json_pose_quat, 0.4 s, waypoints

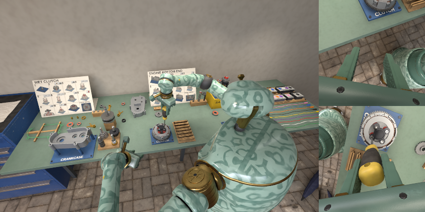R 463 3 257, 1 1 -100, 100 -7 1, 32. L 403 274 174, 23 -63 -74, -94 -34 0, 42. Base. Camera 34 467 865, 54 -52 -67, -70 -71 -1
{"right": {"position": [0.463, 0.003, 0.257], "rotation": [0.001, -0.731, -0.682, -0.006], "gripper": 0.032}, "left": {"position": [0.403, 0.274, 0.174], "rotation": [0.209, 0.764, -0.535, 0.294], "gripper": 0.042}, "base": [0.000, 0.000, 0.000]}

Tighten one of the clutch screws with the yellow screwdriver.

{"right": {"position": [0.465, 0.002, 0.261], "rotation": [-0.005, -0.703, -0.711, -0.004], "gripper": 0.022}}
